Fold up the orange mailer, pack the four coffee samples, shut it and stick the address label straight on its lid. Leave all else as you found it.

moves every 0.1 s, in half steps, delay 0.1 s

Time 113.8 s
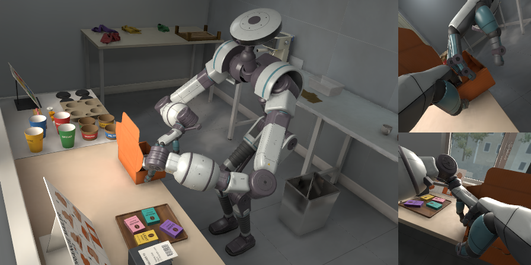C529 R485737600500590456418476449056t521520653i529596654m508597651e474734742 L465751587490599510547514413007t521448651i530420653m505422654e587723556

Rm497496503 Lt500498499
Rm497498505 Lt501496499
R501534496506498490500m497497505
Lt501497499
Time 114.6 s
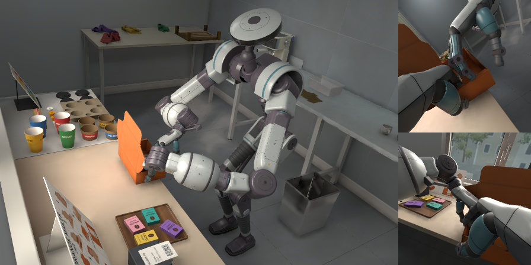C529 R485738600500589455418474449057t521520653i529596654m506597653e475734743 L465751587490599510547514413006t522449651i530421653m506422653e587723556

R495500503505498491500 L496504502497500497500
R487484515502496494500m498500502 L496504502495500496500i500516494m500510496
R473474538497492500500m499502501e476468556 L496502502494500495500
R458468562492488509500m501502499e472452597 L497502500493500496500i499517494m500511496
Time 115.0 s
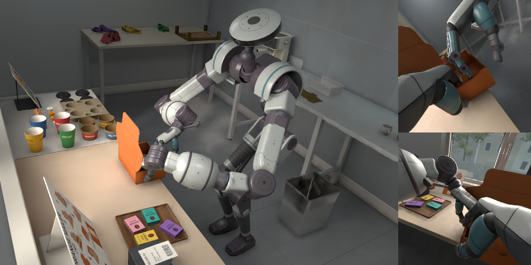C529 R484735602502590456419476447059t521518653i530598654m504596658e474733744 L465751587492599508547511413003t522446650i530422653m506423653e586723555

R445470580487484512500m502501497e481444633 L497502497493500496500
R439474584484482515500m502501497e491436650 L494504495495500496500
R430476577484480515500e496426644 L487504484497500497500
R422472567484480515500e498418629 L481504473
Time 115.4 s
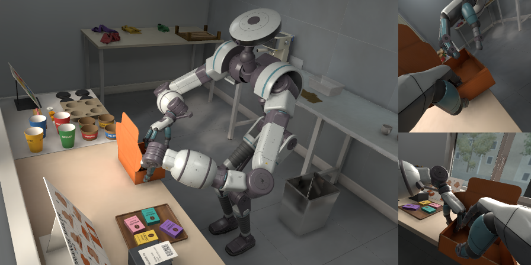C529 R472728618498585448429462441060t521518653i530598654m505598655e469722769 L464751586495600504547506412003t522446650i530422653m506423653e584721555

R414468558484482515500e500416611 L479504466498500499500
R411464553483482517500e502418596 L477504465
R409462549483482517500e502420581 L478504468
R410462547483482517500 L479504472500502500500
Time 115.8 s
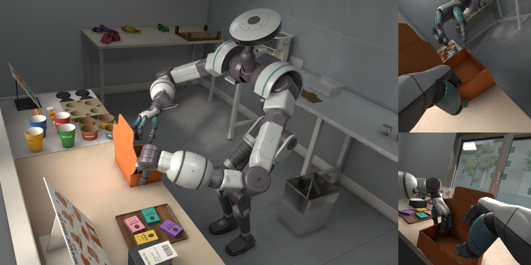C529 R454721629496579438443448437060t521518653i530598654m506598655e469705793 L459751580495600504547506412003t522446650i530423653m506423653e580719555

R412452538483482517500 L484504479
R419444528484482518500 L490504487
R429430513484482518500
R439422503484482515500
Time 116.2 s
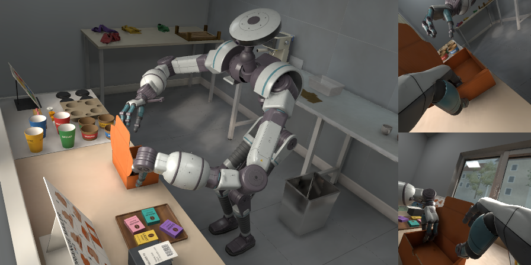C529 R436710637494570429459434437060t521518653i530598654m506598655e468689804 L457751576495600504546506411003t522446650i530423653m506423653e577718555

R446422499486484514500
R452430498487486512500
R460444498491488511500
R471460497494492508500
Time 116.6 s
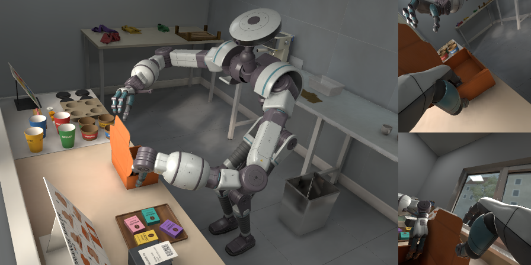C529 R426693636496562422473424441060t521518653i530598654m506599655e463675804 L457751576495600504546506411003t522446650i530423653m506423653e577718555

R484476497496496505500
R493492499
hold
hold
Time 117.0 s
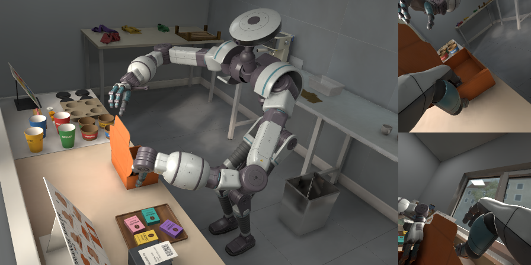C529 R423689636496560420477422442060t521518653i530598654m506599655e461669802 L457751576495600504546506411003t522446650i530423653m506423653e577718555

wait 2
R501500498 L500504500
R503500500 Lt504474488m501512495
hold
R500500500
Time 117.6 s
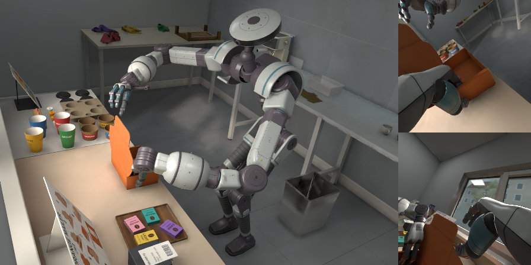C529 R423689636496560420477422442060t521518653i530598654m506599655e461669802 L457751576495600504546506411003t522446650i530423653m506423653e577718555

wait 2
Lt502481492i500512496m500508497
Lt501495498i500503499m500503499
Lt500501500i500499500m500499500
hold
Li500499500m500499500
Lt500501500m500499500
Lt500503500i500497500m500497500
Lt500513501i500491501m500492500
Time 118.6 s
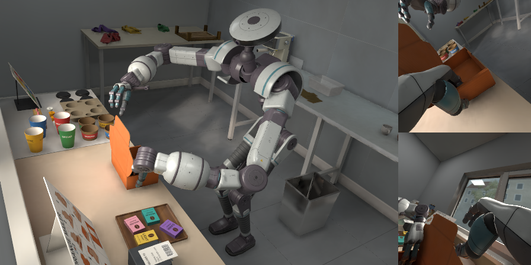C529 R423689636496560420477422442060t521518653i530598654m506599655e461669803 L457751576495600504546506411007t522448651i530420653m506421654e576717555

Lt500523501i500485501m500489500
Lt500523502i500485501m500488501
Lt500518502i500487501m500489501
Lt500514501i500488501m500489501
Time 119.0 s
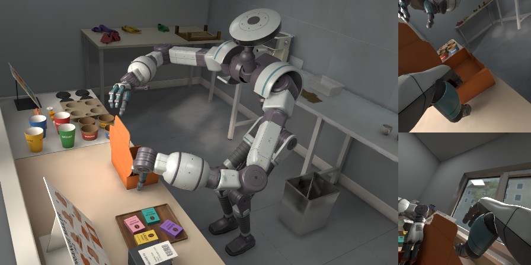C529 R423689636496560420477422442060t521518653i530598654m506599655e461669803 L457752576495600504546506411040t521468652i530406654m506410654e577718555

Lt500512500i500489500m500489500
Lt500512500i500489500m500489500
Lt500512500i500489500m500489500
Lt500512500i500489500m500489500
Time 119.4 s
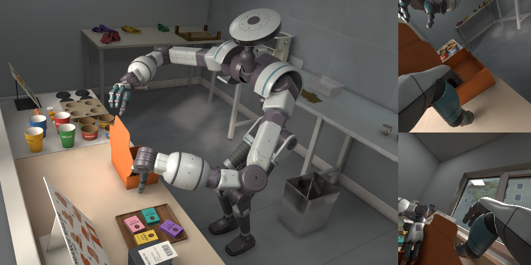C529 R423689636496560420477422442060t521518653i530598654m506599655e461669803 L457752576495600504546506411070t521484653i530392655m506396655e577718555

Lt500512500i500489500m500488500
Lm500492500
Lt500505500i500497500m500497500
Li500501500m500501500
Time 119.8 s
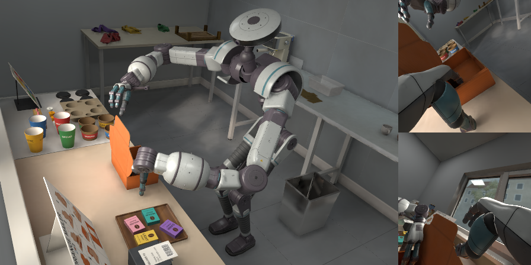C529 R423689636496560420477422442060t521518653i530598654m506599655e461669803 L457752576495600504546506411096t521497653i530379655m506383655e577718555

Li500502500m500502500
Li500503500
hold
Li500503500
hold
Li500502500
L500498500
L500488500
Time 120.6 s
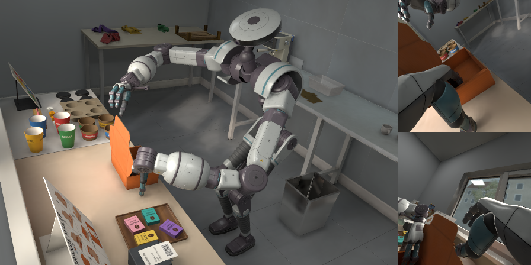C529 R423689636496560420477422442060t521518653i530598654m506599655e461669803 L457752576495600504546506411097t521500653i530383655m506383655e577718555

L500474500
L500448500
L505428497
L518420491497500500500
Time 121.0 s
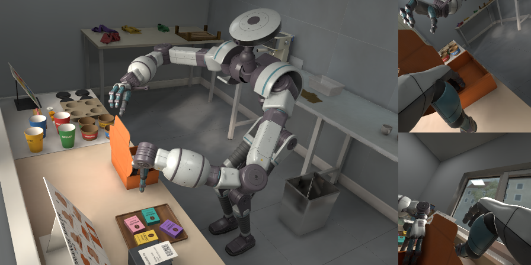C529 R423689636496560420477422442060t521518653i530598654m506599655e461669803 L457744576495600504546506411097t521500653i530383655m506383655e576716554

L536430483
L559446471497498503500
L575462458497498503500e575482464
L575480449496500505500
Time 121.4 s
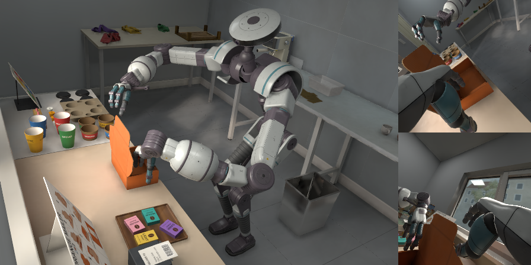C529 R423689636496560420477422442060t521518653i530598654m506599655e461669803 L466731571493600501547504412097t521500653i530383655m506383655e581711549

L562490437495500503500
L535508425496500502500
L510518411496500502500
L497526405495500503500
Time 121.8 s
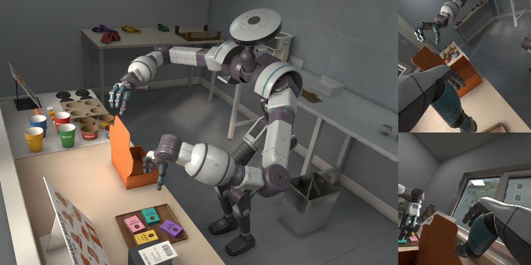C529 R423688636496560420477422442060t521518653i530598654m506599655e461669803 L476729559490600498547503412097t521500653i530383655m506383655e595708543

L492526401495498503500
L491526406495498503500
L490524416495500503500
L492516438495500503500
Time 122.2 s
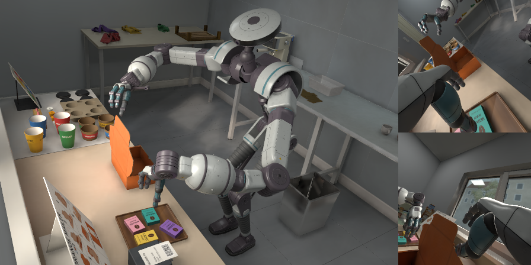C529 R423689636496560420477422442060t521518653i530598654m506599655e461669803 L474735537488599495547501412097t521500653i530383655m506383655e594706542

L494510461
L497504482496498502500
hold
hold
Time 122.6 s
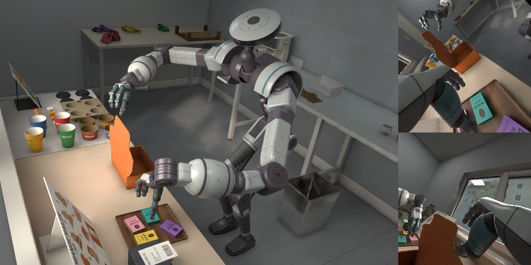C529 R423689636496560420477422442060t521518653i530598654m506599655e461669803 L473737529487599493548500412097t521500653i530383655m506383655e592705542

hold
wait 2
L502500501
L503498503
hold
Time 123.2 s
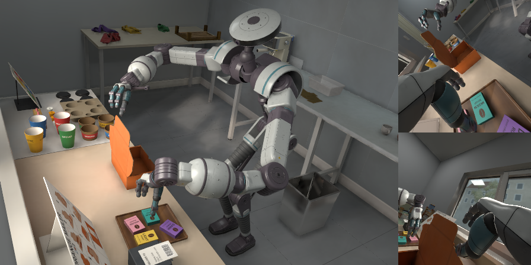C529 R423689636496560420477422442060t521518653i530598654m506599655e461669803 L474737530487599492548500412097t521500653i530383655m506383655e592705542

L503498500
hold
L500500500
L500504500t500498500m500502500
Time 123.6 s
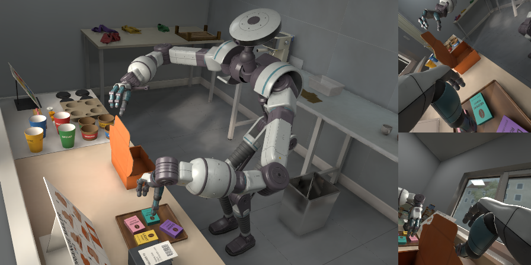C529 R423689636496560420477422442060t521518653i530598654m506599655e461669803 L474737530486599492548500412097t521500653i530383655m506383655e593705542

L503516497500502500500t500496500i500503500m500504500
L507530495500504500500t500497500
L508544494500506500500i500503500
L508550494t500495500m500501500
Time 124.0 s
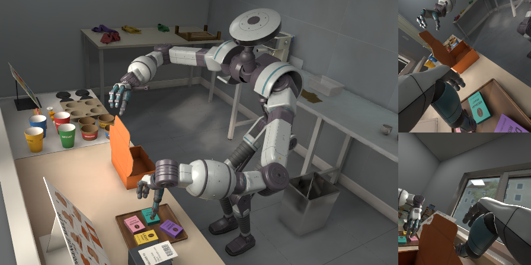C529 R423689636496560420477422442060t521518653i530598654m506599655e461669803 L474739529486599493547500412092t521498653i530385655m506386655e593706542

L507544495500502500500t500501500i500499500
L504530495t500501500i500500499m500499500
L504516493t500502500i500501500m500500499
L506508487i500501500
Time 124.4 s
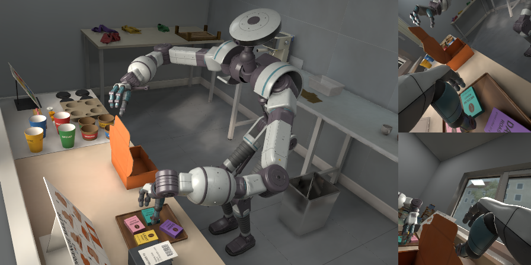C529 R423689636496560420477422442060t521518653i530598654m506599655e461669803 L476748528486599493545500411089t521497653i530386655m506387655e594708543

L510504482
L509508484e507492495
L506510490m500500501
L502510494
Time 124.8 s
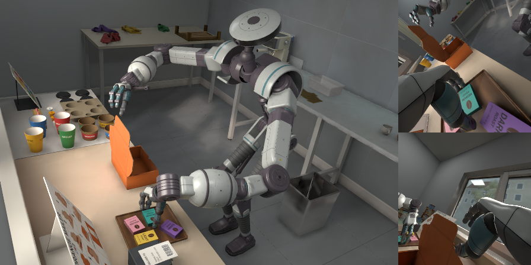C529 R423689636496560420477422442060t521518653i530598654m506599655e461669803 L478750525486599493545500411089t521497653i530387655m506387654e595708543

hold
hold
L500500500
hold
Lt500499500i500502500m500502500
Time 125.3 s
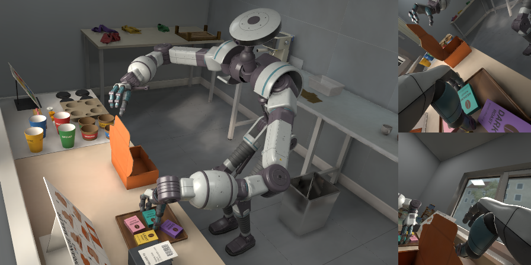C529 R423689636496560420477422442060t521518653i530598654m506599655e461669803 L478751524486599493545500411089t521497653i530387655m506387655e595708543

Lt500496500i500504500m500505500
Li500504500
Lt500496500i500504500m500505500
Lt500496500i500504500m500505500
